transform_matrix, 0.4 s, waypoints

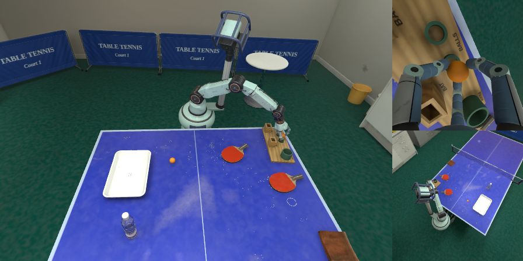R 294 636 74, -1 39 -92, 86 48 20, 34, tips 0 -25 146, 22 12 147, -22 12 146. Base. Camera 1513 -143 1178, -76 7 -65, 6 100 3
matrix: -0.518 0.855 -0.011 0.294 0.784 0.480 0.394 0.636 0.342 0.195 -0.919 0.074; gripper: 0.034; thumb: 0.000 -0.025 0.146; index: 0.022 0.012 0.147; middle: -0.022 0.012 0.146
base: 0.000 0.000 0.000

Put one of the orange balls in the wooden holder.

matrix: -0.518 0.855 -0.010 0.295 0.783 0.479 0.396 0.639 0.343 0.197 -0.918 0.051; gripper: 0.020; thumb: 0.000 -0.024 0.146; index: 0.019 0.011 0.146; middle: -0.019 0.010 0.145
